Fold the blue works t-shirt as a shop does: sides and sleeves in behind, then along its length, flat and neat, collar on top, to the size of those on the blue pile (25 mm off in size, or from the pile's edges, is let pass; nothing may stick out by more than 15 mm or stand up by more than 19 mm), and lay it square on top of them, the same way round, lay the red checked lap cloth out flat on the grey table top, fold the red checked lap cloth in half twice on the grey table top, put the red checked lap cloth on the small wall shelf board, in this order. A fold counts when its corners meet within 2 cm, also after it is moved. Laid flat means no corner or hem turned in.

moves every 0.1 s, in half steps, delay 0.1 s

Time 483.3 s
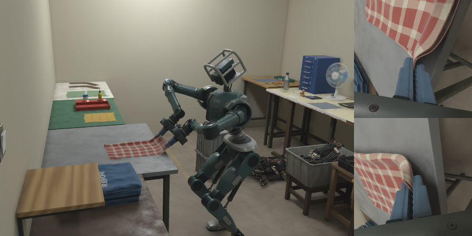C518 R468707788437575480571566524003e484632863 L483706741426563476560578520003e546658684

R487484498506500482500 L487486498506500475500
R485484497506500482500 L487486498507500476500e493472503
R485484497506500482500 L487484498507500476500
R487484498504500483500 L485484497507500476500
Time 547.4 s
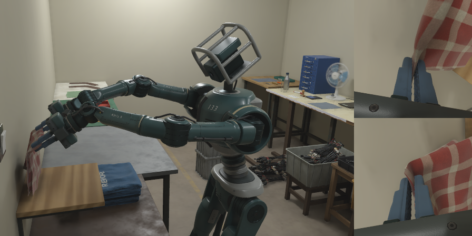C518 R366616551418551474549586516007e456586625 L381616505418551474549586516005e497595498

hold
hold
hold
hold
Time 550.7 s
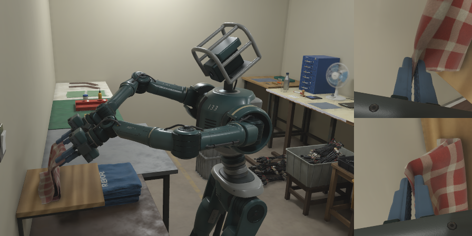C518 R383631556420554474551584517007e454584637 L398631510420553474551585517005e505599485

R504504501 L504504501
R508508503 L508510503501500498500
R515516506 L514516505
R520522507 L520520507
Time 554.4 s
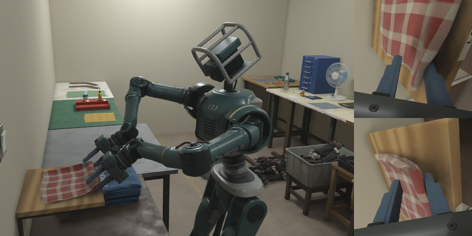C518 R408656565424560475557580518037e452591645 L423657519424560475557580518036e513609477

R512496504503500492505 L512498504502500494505
R510496503503500492500 L510496503502500494500
R512498504502500494503 L510498503503500492503
R514496505502500494500 L514496505502500494500
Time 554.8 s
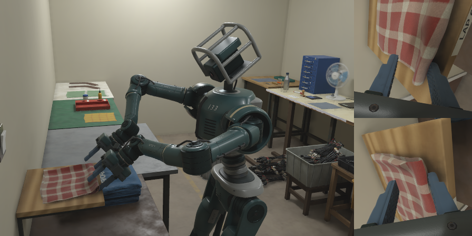C518 R410655565427564476561577520045e453589646 L425656519427564476561577519044e513608477

R515496506502500494500 L517496504502500494503
R517496507502500494500 L518496506502500494500
R518498506502500494505 L517496504502500494500
R517498504502500494500 L517498504502500494500
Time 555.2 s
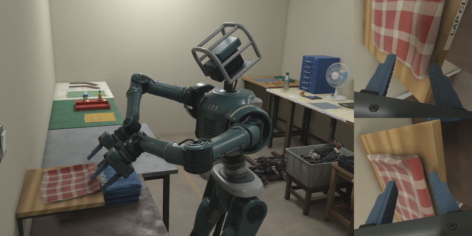C518 R414655567430568477565573521050e453587648 L429655521430568478565573521047e514607476

R517498504502500494500 L517498504502500494500
L510498503
L503498502500500500503
R500500500 L500500500500500500500
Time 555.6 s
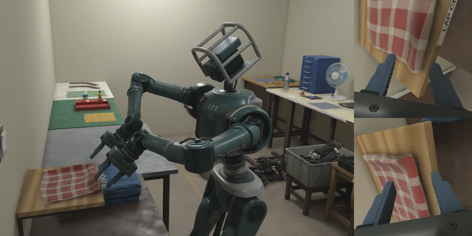C518 R417654567432570478567572521050e453587648 L431655521432570478566572521048e515606476

hold
L500500500
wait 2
R500506500500500500505 L500508500501500498505
R498514499501500498510 L503514500500500497510
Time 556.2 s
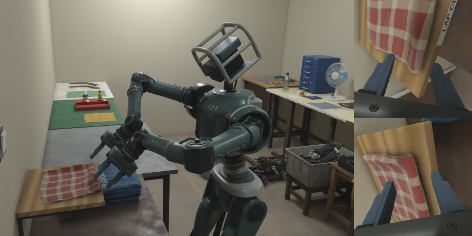C518 R417654567432570478566572521050e453587648 L431655522432570478567572521050e515606476

R498518499 L503518500500500497500
R500516497501500498505 L503518500501500498505
R500516497502500497500 L503518500501500498500e500502500
R500516500501500496505 L503516500500500497504e497496500
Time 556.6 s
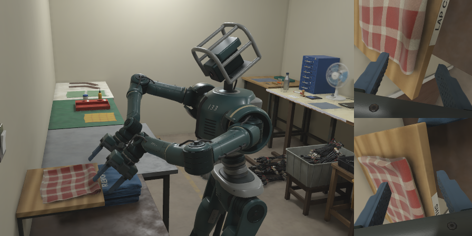C518 R416658567433571478567570522065e453588647 L432659521433571479568570522065e515608476

R500516500e499504494 L503516500e497502500
R498516499501500498505 L503516500501498498505
R500514497501500498500 L504516498502498497500
R500518500 L503518500
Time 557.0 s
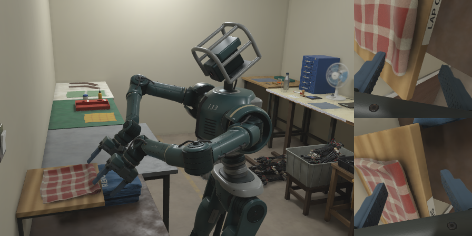C518 R416661567434572479569569523075e453589646 L433662521434572478569569523074e514608476

R500514500 L502512501
R500510500 L502508501
R503506500 L503506500
R503506500 L503506500
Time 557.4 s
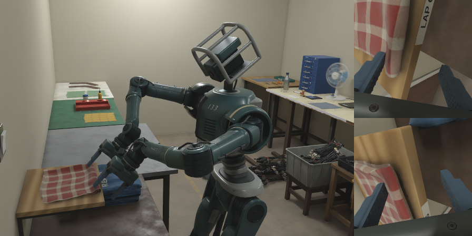C518 R416664567435573479569569522075e452591645 L433665521435573479569568523074e514609476

R504506501 L504504501
R506506502 L504504501
R506504502 L506504502
R505504503501500498500 L506504502
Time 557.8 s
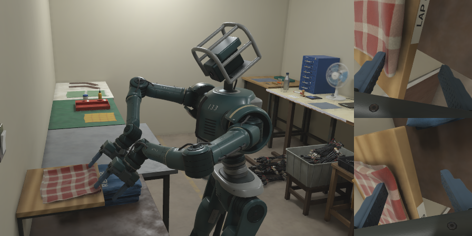C518 R417665567435573479569569522075e452592645 L434666522435573479569568523075e515610476

R506504502 L506504502
R506504502 L506504502
hold
hold
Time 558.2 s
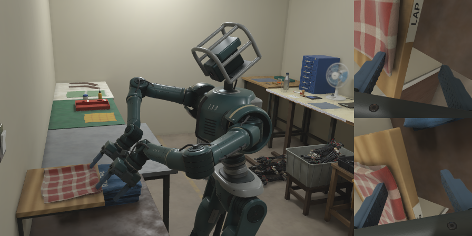C518 R418666567435573479570568523075e452592645 L435666522435573479569568523075e515611476

hold
R503502502 L502500501
R506502502 L506502502
R506504502 L508504503
R506504502 L506504502500502500500
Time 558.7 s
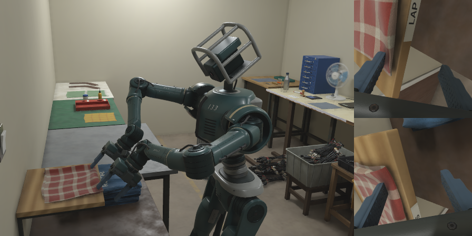C518 R419667568435573479570568523075e452592645 L436667522435573479569568523075e515611476

R506504502 L504502501
L503502500
R502504501 L503504500
R502504501 L502504501
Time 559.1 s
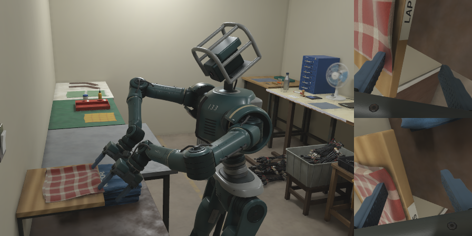C518 R420667568435573479570568523075e452593646 L437667522435573479570568522075e516611475

L502502501
R502504501498500499500
hold
hold
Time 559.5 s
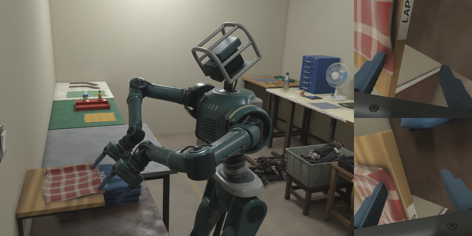C518 R420667568435573478569569522076e452593646 L437668523435573479570568522075e516611475

L500502500501498498500
L498504499
R502502501
L500502500
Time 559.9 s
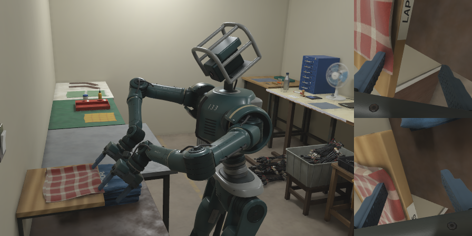C518 R420667568435573478569569522076e452593646 L437668523435573479570568523075e516612475

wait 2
R498502499 L497502498
R496502499 L494502498
R492504497 L490502497
R490504497 L486502495
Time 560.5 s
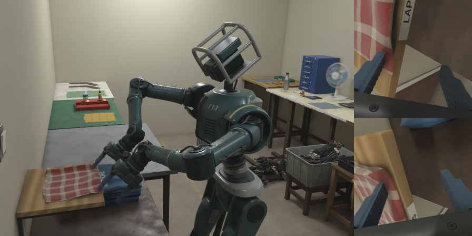C518 R420667568435573478569568522075e452593646 L437668522435573479570568523075e515612475

R488502496 L486502495
R486502495 L486502495
R486502495 L486502495
R488502496501500498500 L486504495
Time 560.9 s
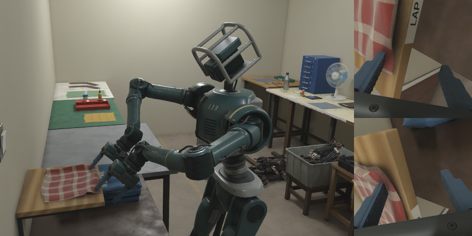C518 R417667567435573479570568522075e452594645 L433668521435573479570568523075e515612476

R488502496 L485504497
R491502496 L486502495
R492502497 L489502495
R494500498 L492502497
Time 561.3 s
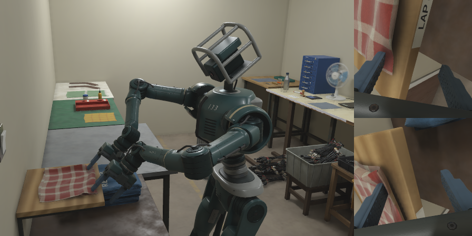C518 R416668566435573479570568523075e452594645 L431668520435573479570568523075e514612477

R496500499
hold
R498502499 L498504499
hold
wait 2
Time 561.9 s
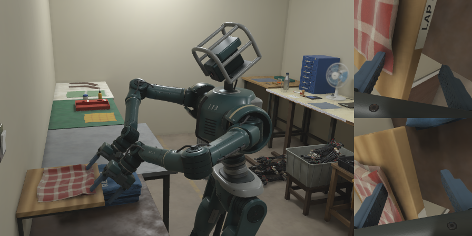C518 R415668566435573479570568523075e452594644 L430668520435573479569568523075e514612477

hold
hold
R498504499
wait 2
R500500500 L500500500
R500496500 L500496500
R499494502 L500494500
R499492502 L500492500
R500492500 L500492500
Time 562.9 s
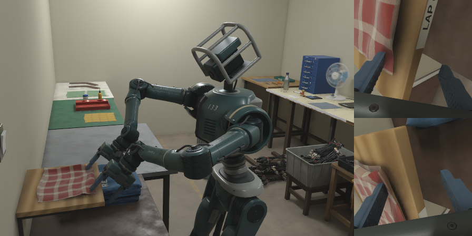C518 R415667566436574479570568523075e452594645 L430667520435573479570568523075e514611477

R500490500 L500492500
R502486501 L500486500
R503480502 L502480501
R504478501 L504476501
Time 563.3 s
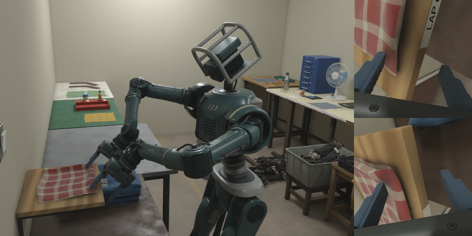C518 R415665566436574479570568523075e452592645 L430665520436574479570568523074e514610477

R503478500e504480498 L504476501e501480496
R502478501 L502478501
R502480501 L502480501
R502488501 L502488501
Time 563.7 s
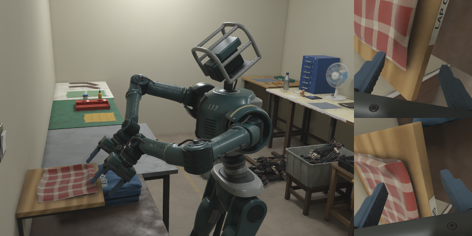C518 R416660566436573479570568523075e453588646 L431660520435573479570568523074e514607476

hold
hold
hold
L500500500
R502500501502500501503 L503498500500502500503
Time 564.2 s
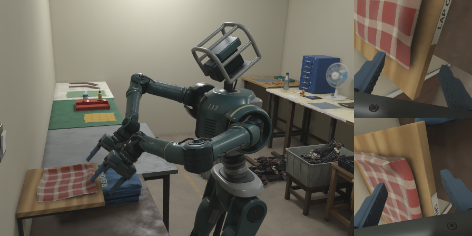C518 R416658567436574479570568523075e453588646 L431658521436573479570568523074e514606476

R507494505 L510492500
R516484509500500500507 L517486500500500500507
R529474518 L532476500
R538468522499500502506 L543468501500500500506
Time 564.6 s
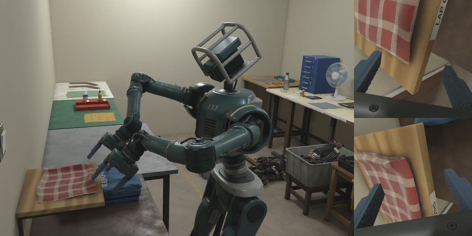C518 R418656568435573479570568523085e453586647 L434656521435574479570568523084e516605475

R541468525 L549466500
R541470529500500500505 L549470500500500500506
R541482536501502498500 L550482499
R541492542501500498506 L556494498500500497505
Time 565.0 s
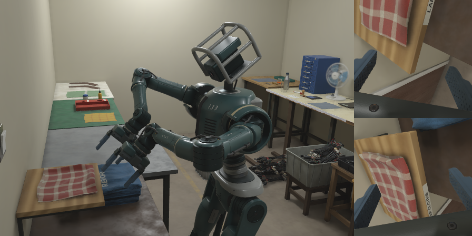C518 R427649574435573479569568523096e455582654 L445649521435573480570568522096e521602471

R540498543501500498500e512488535 L556498498
R539498545502500497505 L556496498501500498506e532492483
R541498546 L556496498501500498500e532488483
R540498543501500498503 L553498498e528498485
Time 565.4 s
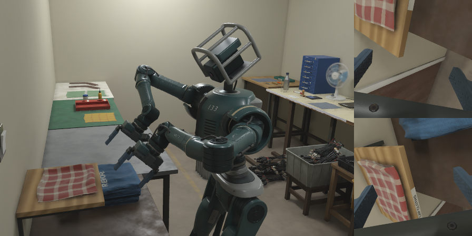C518 R436649584436574479570567523107e458580662 L457648520436574480571567523108e528601467

R530498534501502498500 L543498498500500497500e521498491
R521500522 L528500498
R511500513 L513500499
hold
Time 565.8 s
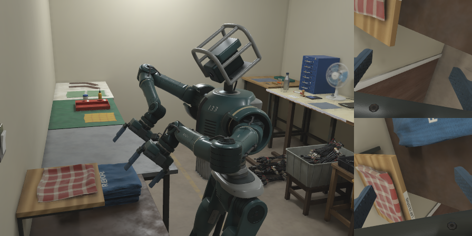C518 R443648591437575480571566523110e460579669 L465648520437575480571566522108e533601465

hold
L500502500
hold
hold
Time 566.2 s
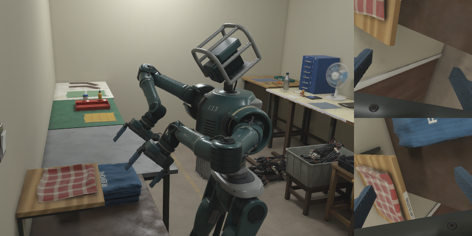C518 R443648591437575480571566523110e460579669 L465648520437575480572566523108e533601465

hold
hold
hold
hold
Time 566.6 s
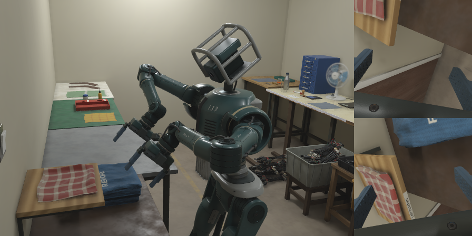C518 R443648591437575480571566523110e460579669 L465648520437575480572566523108e533601465

done
